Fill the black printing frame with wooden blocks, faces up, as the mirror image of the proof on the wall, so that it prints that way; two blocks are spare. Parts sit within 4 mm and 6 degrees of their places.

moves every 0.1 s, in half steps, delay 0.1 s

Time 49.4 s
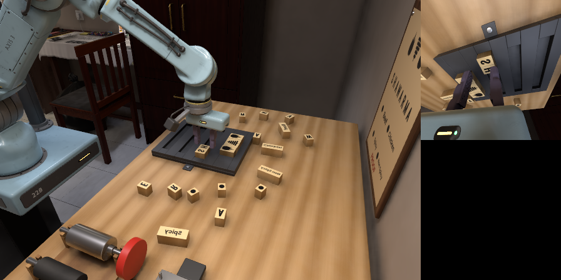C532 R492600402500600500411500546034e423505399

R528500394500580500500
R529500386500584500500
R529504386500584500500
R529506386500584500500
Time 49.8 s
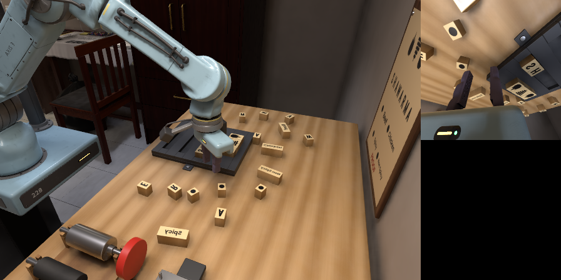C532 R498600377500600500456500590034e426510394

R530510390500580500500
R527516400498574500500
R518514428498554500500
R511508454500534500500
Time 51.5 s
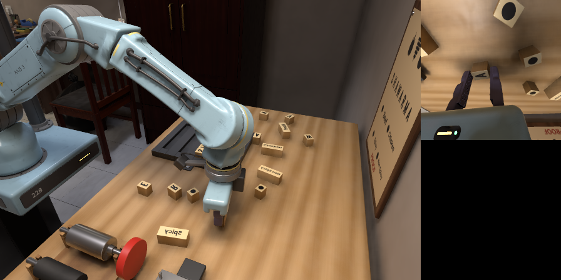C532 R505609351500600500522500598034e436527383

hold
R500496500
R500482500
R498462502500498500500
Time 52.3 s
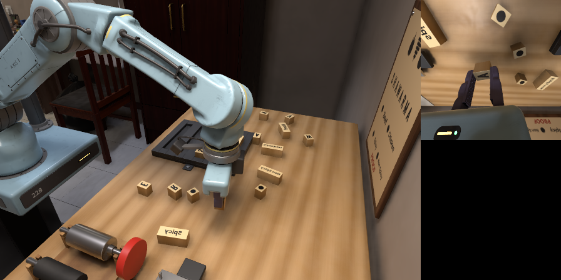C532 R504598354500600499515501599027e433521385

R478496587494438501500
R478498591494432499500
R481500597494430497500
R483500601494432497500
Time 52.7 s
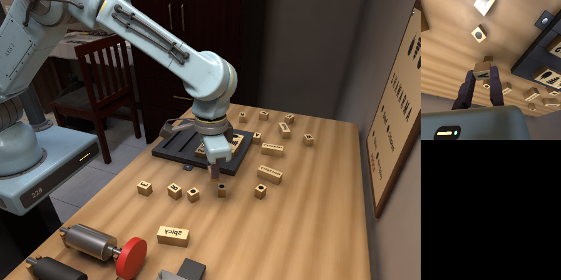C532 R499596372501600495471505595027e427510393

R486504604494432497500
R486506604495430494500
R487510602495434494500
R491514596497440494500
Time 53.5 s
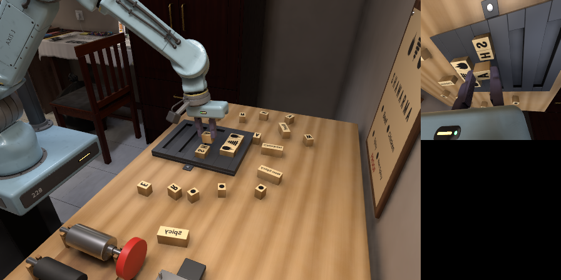C532 R494599410513599494409515540027e420502406

hold
hold
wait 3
R500506498
R500514498
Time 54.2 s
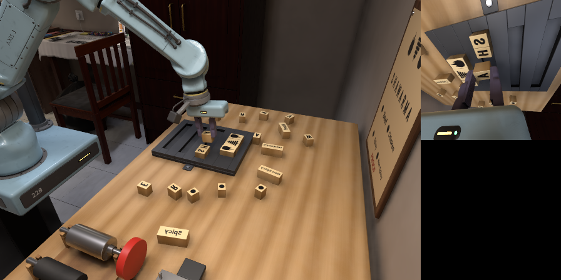C532 R494599411514599494409515538027e420502406

R498518498
R498518500
R496516502
R496514502
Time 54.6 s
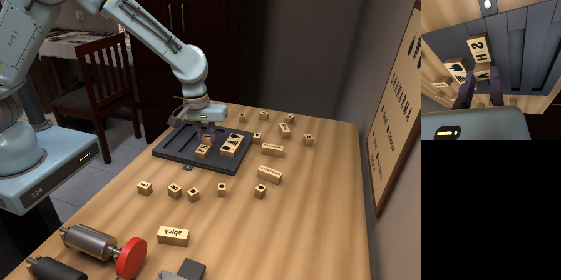C532 R494602410514599494409515538027e421503406

R496512502
R496512502500500502500
R498510498503500510500
R502508496506500517500
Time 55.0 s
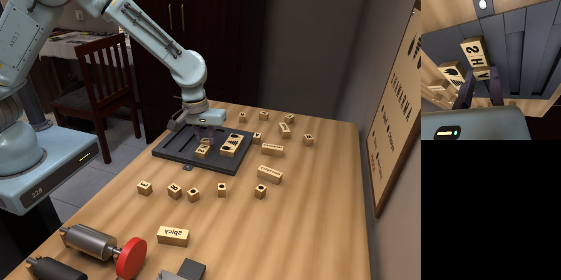C532 R493605411513599494409515538027e422504406

R502508496508500517500
R502506496508500513500
R500502498505500508500
hold
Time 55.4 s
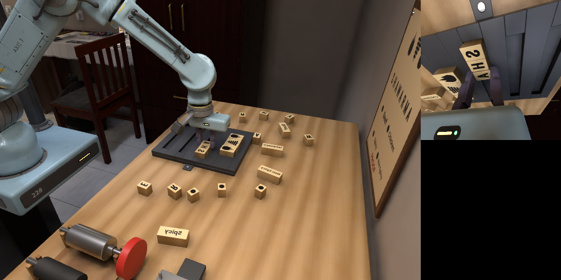C532 R493607410502600499408502539027e426508402

hold
R500502500500500500510
R500502500500500500507
hold
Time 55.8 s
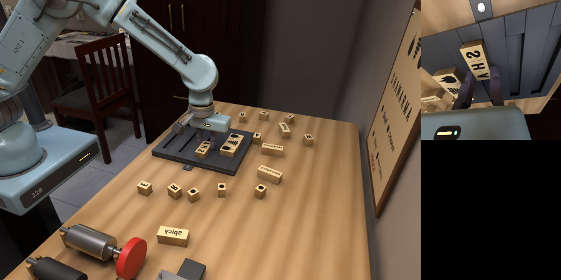C532 R493607410500600500408500539027e426508402

hold
hold
R498494500
R496486500498500500500
R496474500498504502500e489488513
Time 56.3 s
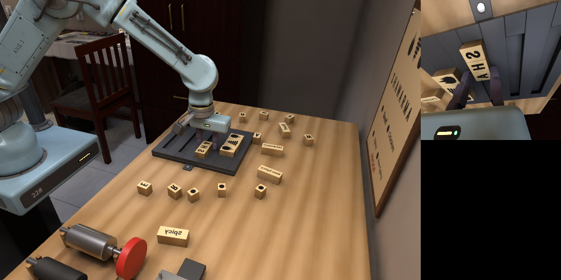C532 R493607410500600500408500539034e426508402

R500468498498510502500
R503472492494530503500
R502480486491554507500
R499490488487578511500
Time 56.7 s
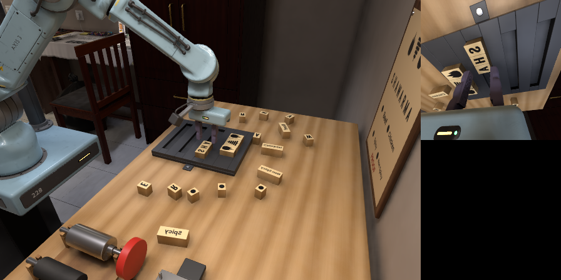C532 R493601409499600498410500544034e424506405

R493496493486594516500
R491498505488600519500
R488498517492602521500
R492498535496604523500
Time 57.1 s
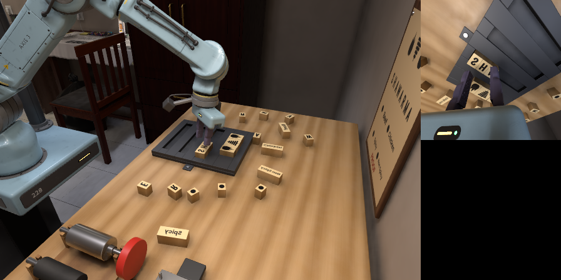C532 R492599408484599494461500592034e428509412

R500500550501604524500
R513500561505602524500
R526498570508602521500
R545498577514604519500
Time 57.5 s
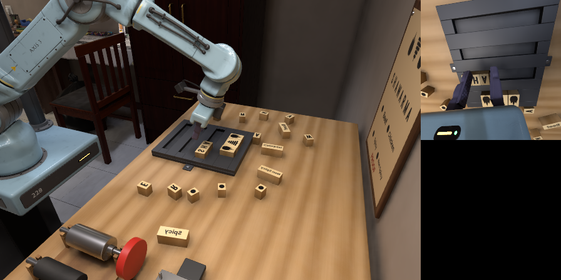C532 R492599418469594512537500593034e433515416

R563500577518604516500
R584500571519602512500
R604498563521602508500
R622498549523604504500
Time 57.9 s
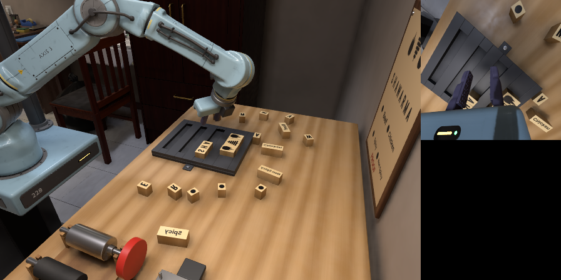C532 R502599432477589541587500549034e439523419

R634500529522602498500
R645500504521604494500
R651500481521606490500
R638500458518598484500
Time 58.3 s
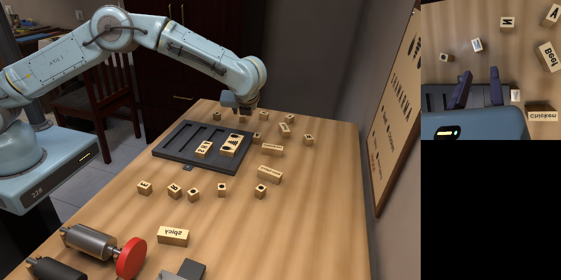C532 R532598441521579558594501465034e444534422

R626502442514592482500
R607506430510582483500
R588512424506574483500
R570512422502568486500
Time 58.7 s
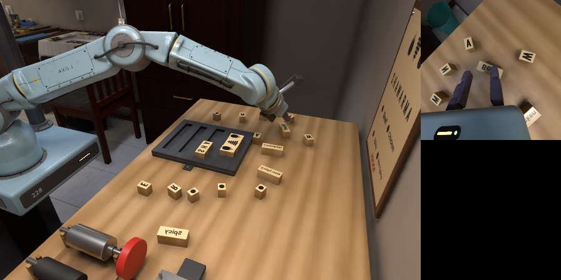C532 R559599431562569538551501414034e449545423

R553510432501556488500
R536508448501540488500
R520504466499524492500
R508500485498510496500
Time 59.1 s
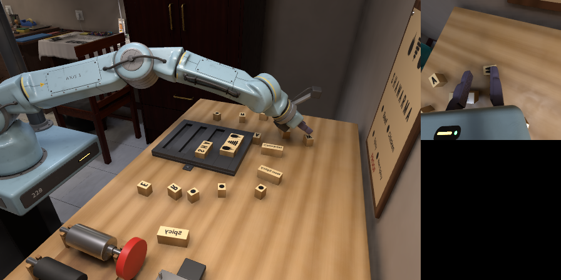C532 R571602418577562511513501401034e452556425

R502498496
hold
hold
hold
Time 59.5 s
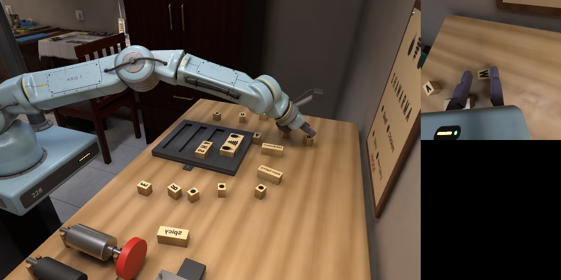C532 R572602416579561507509500400034e452557425

R498512500
R498526502500498500500
R500532502
R500530500
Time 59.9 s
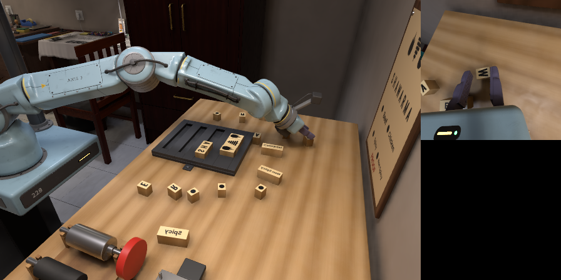C532 R571604416579561507509500400034e452558425

R498520500
R500510500500500500485
R500502500
hold
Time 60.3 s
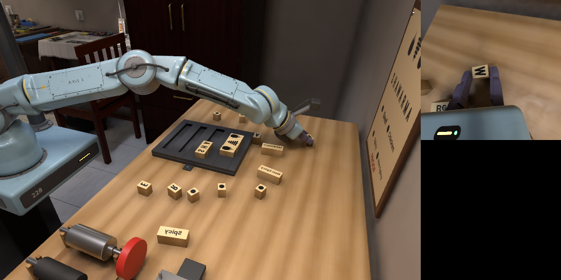C532 R571609416579561508510500400034e452559425

hold
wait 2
R500498500
R500482500
R498462498
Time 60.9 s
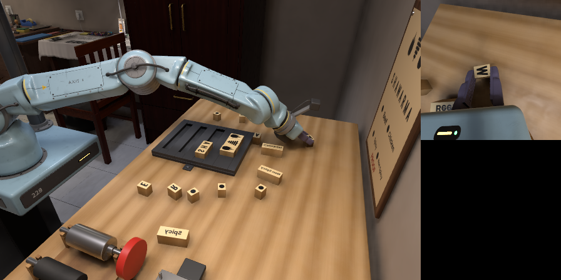C532 R571609416579561508510500400027e452559425

R489440489e489458509
R475432479
R456448463
R438478449
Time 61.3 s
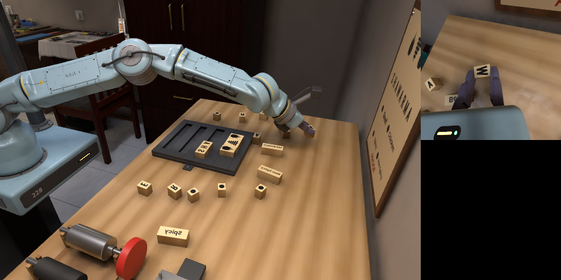C532 R570600415579561508510500400027e450550426

R427496438
R416500431e461410458
R407500426e459418456
R407502424e461432458
